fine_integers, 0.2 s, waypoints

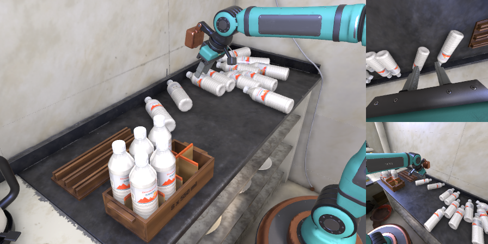R 617 -125 210, 42 -11 -90, 26 96 1, 39. Camera 265 850 676, 33 -76 -55, -91 -41 1
61693,-12519,21037,3610,26660,-685,3914

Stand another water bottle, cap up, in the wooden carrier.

62055,-21264,18801,3911,26462,-899,3914
